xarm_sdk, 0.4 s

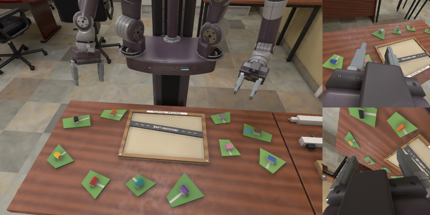R 297 -326 232, 35 -6 -94, -65 70 -29, 94. L 346 283 245, 82 -43 -36, -47 -88 -1, 47. Base. Camera 897 24 725, -69 -6 -73, -8 100 -1
right.set_servo_cartesian([297.4, -326.4, 231.7, -162.8, 11.9, -133.4])
right.set_gripper_position(850)
left.set_servo_cartesian([346.1, 283.4, 245.2, -178.5, -68.6, -29.4])
left.set_gripper_position(423)
base.move(0.0, 0.0, 0.0)

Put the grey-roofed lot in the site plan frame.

right.set_servo_cartesian([320.1, -344.3, 227.1, -159.5, 4.5, -117.3])
left.set_servo_cartesian([324.0, 283.2, 214.3, -173.1, -55.9, -46.0])
left.set_gripper_position(400)
base.move(-0.2, 0.2, 0.0)
